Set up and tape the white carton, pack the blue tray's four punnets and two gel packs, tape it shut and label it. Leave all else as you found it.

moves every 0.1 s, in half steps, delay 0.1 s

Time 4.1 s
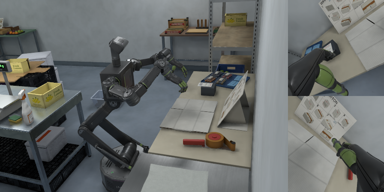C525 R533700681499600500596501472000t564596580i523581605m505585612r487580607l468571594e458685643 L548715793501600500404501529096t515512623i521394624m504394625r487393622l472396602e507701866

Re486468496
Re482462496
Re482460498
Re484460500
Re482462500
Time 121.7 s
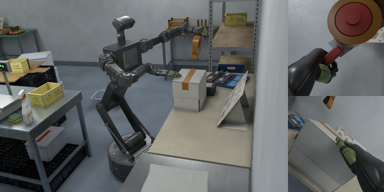C525 R527712761543590493589456485022t556604574i528636604m503645610r483640603l461620588e446676700 L616649823580559486476552582000t510445612i521458602m506462572r490466569l480466577e531660907

R479480473500504502500i499505494m502507494r499504496 L520482416470502545500
R477486471500504500500i499506493m501507494r499503496 L519480408470502547500
R478488469500504500500i500504495m501505495 L520488402471502553500
R478486465500504500500i500503497 L517488397471500559500
R476484463500504500500m500502498r500499500 L511488395470500563500
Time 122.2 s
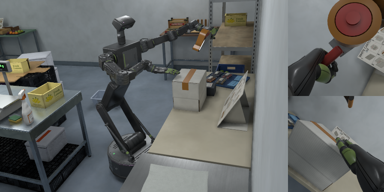C525 R523706754542590492589457483028t556604574i527642598m504651604r482645597l460622585e440672696 L622647798548581466454556569000t510445612i521458602m506462572r490466569l480466577e547653885

R472484462500504500500r500499501e460486481 L503490392472498565500
R471484460500504500500e456480481 L493494392473496569500
R471482458500504500500 L481498395477496574500
R469482454500506500500 L464506401482494578500
R468480452500506500500 L444516411488490579500
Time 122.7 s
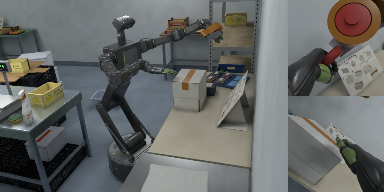C525 R517702743541591490588458479030t555604574i527643597m504653602r482645597l460622585e429668691 L621647768494584446423531556000t510445612i521458602m506462572r490466569l480466577e554647854

R466478449500506500500 L423526422496486578500e494492437
R466478449500506500500 L401536434504482579500
R466480449500506500500 L382542443513476574500
R466480447500506500500e434482494 L369552448524472569500
R466480449500506500500 L367554451529468558500l501500498
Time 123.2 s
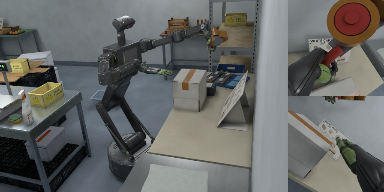C525 R509697729541591488587458474030t555604574i527643597m504653602r482645598l460622585e412664687 L597655746447560440415468542000t510445612i521457602m506462572r490466569l480466577e554646840

R466480449500506500500 L369554454535466547500e497486477
R468480450500504500500 L375552452538462537500l501499498
R470480452500504500500 L383548451539460529500
R471482456500506500500 L391544450540460521500
R473484460498506500500 L403540452539460513500
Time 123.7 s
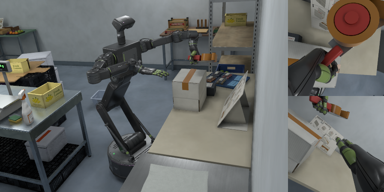C525 R500693715540591487586458470030t555604574i527643597m504653602r482645598l460622585e395661687 L563670732443554438433426497000t510445612i521457602m506461572r490466569l479465576e552643833

R474484463498504500500 L411536453535460506500e459468408
R476484463500504500500 L421530456534462502500e450472401
R478484467500504500500 L428526459532464498500
R481486472500504500500 L436524464529466493500
R483488474500504500500 L441520469528468489500
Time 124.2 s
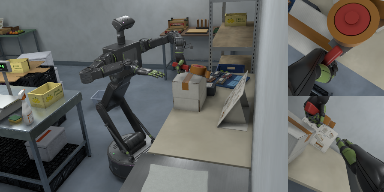C525 R494689704540591484584458467030t555604574i527643597m504653602r482645598l460622585e383660690 L540682718459570442450430450000t510445612i521457602m506461572r490466569l479465576e541638809

R483488476500504500500 L443518471526468489500
R486490482 L456514479519476490500
L479506493511488493500
L498498504503498494500
R503496506
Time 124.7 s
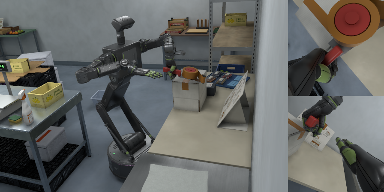C525 R490687697539591484583458464030t555604574i527643597m504653602r482645598l460622585e378659691 L528687710476583450462445426000t510445612i521457602m506461572r490466569l479465576e527638792

hold
L500494504500500496500
hold
R499498506
R501498508
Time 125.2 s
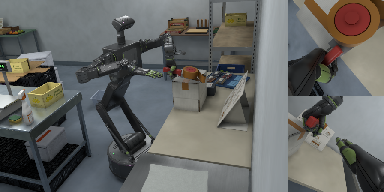C525 R490687698539591484583458464030t555604574i527643597m504653602r482645598l460622585e378659691 L528687711477583450461445426000t510445612i521457602m506461572r490466569l479465576e526638792

hold
hold
hold
hold
B503498500
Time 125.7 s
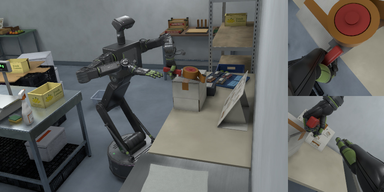C525 R491687698539591484583458464030t555604574i527643597m504653602r482645598l460622585e378659691 L528687711477583450461445426000t510445612i521457602m506461572r490466569l479465576e527638792

B509493500
B516487500
L500500496 B523481500
B530475500
B536470500
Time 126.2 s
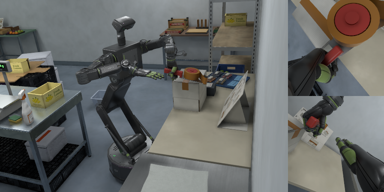C525 R492686689539591484583458465030t555604574i527643597m504653602r482645598l460622585e380659683 L530687701477583450461445426000t510445612i521457602m506461572r490466569l479465576e528638783

B542466500
B546462500
B549460500
B551458500
B553457500
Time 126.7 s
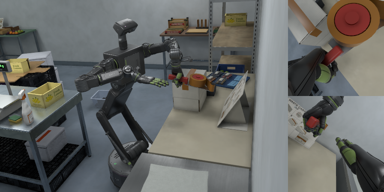C525 R498687657539591484583458464030t555604574i527643597m504653602r482645598l460622585e385659654 L535687670477583450461445426000t510445612i521457602m506461572r490466569l479465576e533638754

B553456500
B553456500
B551458500
B548461500
B544464500
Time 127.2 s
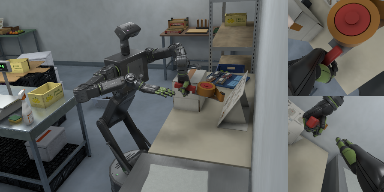C525 R504687620539591484583458464030t555604574i527643597m504653602r482645598l460622585e391659617 L541688633477583450461445426000t510445612i521457602m506461572r490466569l479465576e539638718

B540467500
B535471500
B529477500
B522482500
B515488500
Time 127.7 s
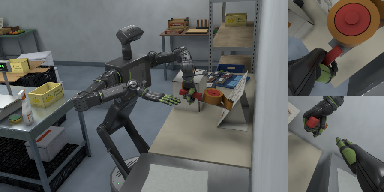C525 R508687596539591484583458464030t555604574i527643597m504653602r482645598l460622585e395659591 L545688608477584450461445426000t510445612i521457602m506461572r490466569l479465576e544638692

B508494500
hold
hold
hold
hold
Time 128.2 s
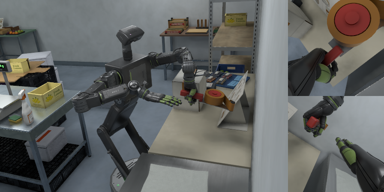C525 R508686593539590484583457465030t555604574i527643597m504653602r482645598l460622585e396659586 L546687606477583450461445426000t510445612i521457602m506461572r490466569l479465576e545638687

hold
hold
hold
hold
hold
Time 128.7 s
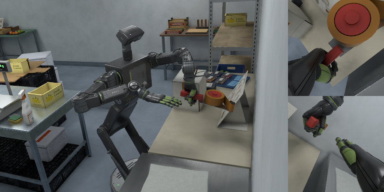C525 R508687592539591484583458464030t555604574i527643597m504653602r482645598l460622585e396659586 L546688605477583450461445426000t510445612i521457602m506461572r490466569l479465576e544638686

L500508504
L502566502e515554494
L504628502e527598495
L506654503500498498500e521612496
L508642503e508600497
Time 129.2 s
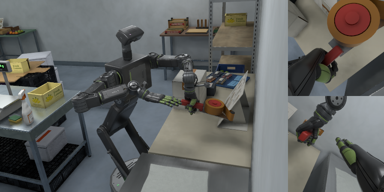C525 R508687592539591484583458464030t555604574i527643597m504653602r482645598l460622585e396659586 L547707605477583450461445426000t510445612i521457602m506461572r490466569l479465576e548649686

L504628502e495592495
L500612502e485578492
L500598504e483558494
L502588502499498494500e479556491
L502572502
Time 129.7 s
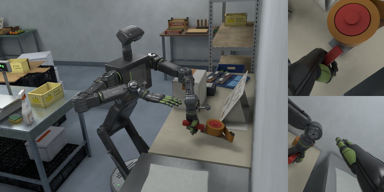C525 R508687592539591484583458464030t555604574i527643597m504653602r482645598l460622585e396659586 L548740605477583450462445426000t510445612i521457602m506461572r490466569l479465576e548672685

L500556504
L501546504
L500538504
L500528504
L500518504
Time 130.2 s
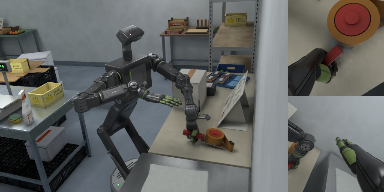C525 R508687592539591484583458464030t555604574i527643597m504653602r482645598l460622585e396659586 L548755604478583449462445426000t510445612i521457602m506461572r490466569l479465576e543683684

L500510504
L500502504
L500498504502500500500
hold
L500496504
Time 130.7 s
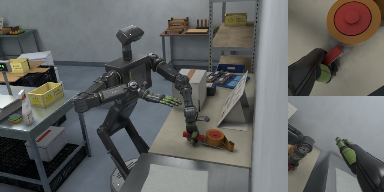C525 R508687592539591484583458464030t555604574i527643597m504653602r482645598l460622585e396659586 L548757604479583449461445426000t510445612i521457602m506461572r490466569l479465577e542684683

Lt501508505i500491512m500502516r500500512l501496511
L500492504t505530512i500471523m498477550r499483545l494472532
L500486504t505521509i500475520m498470552r497469551l493469530
L500482504500500504500t506503502i500487510m498471538r498470535l494474517
L501486506t504483494i500501501m500491508r499484511
L501494506t503479492i500508498m500500501r500497501
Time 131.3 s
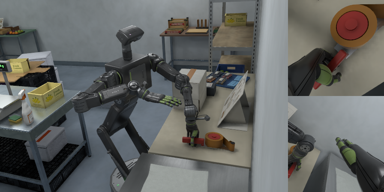C525 R508687592539591484583458464030t555604574i527643597m504653602r482645598l460622585e396659586 L548755604478583449462445426014t515467623i521436624m504440622r488440620l473436609e543683684

L501494504t501489496i500510497m500506498r500503499l500501500
Lt500498500i500506499m500502500r500502499
Lt499503502i500504500m500499501r500501500
L498498502t499503501i500502500
Lt500499500i500501500m500500499
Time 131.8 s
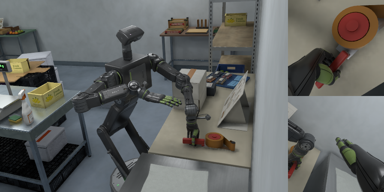C525 R508687592539591484583458464030t555604574i527643597m504653602r482645598l460622585e396659586 L548754605478583449462445426008t516461621i521435624m504440624r488438621l472435609e543683684

L498494504t500498499i500499500r500499500l500498500
L500488504t500500499i500497500m500498499r500497500l500496500
L500484504t500503499i500496499m500495500r500494500l500494500
L500470504t500523502i500482500m500483502r500486500l499482500
L500454502t500526503i500477500m500481502r500481500l500482500
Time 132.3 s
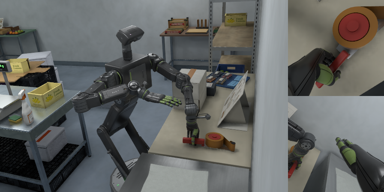C525 R508687592539591484583458464030t555604574i527643597m504653602r482645598l460622585e396659586 L548753605478583449462445426013t515462621i521431625m504438623r488435621l472431609e544682684

L500438502t500522502i500478499m500482501r500484500
L500426504i500486499m500488501
L501408504t500505500i500500501m500493500e514450500
L500404504i500506501e510448497
L500436504i500509501e504464497
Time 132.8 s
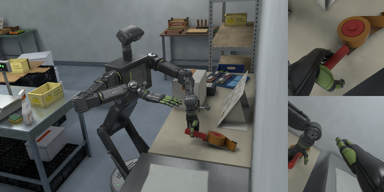C525 R508687592539591484583458464030t555604574i527643597m504653602r482645598l460622585e396659586 L548735604478583449462444426066t515489624i521403624m504412626r488415621l472414609e548673685

L498478504m500502500e499486496
L500496502i500505500m500503500e495502493
Li500504500m500503500
hold
Lm500501500
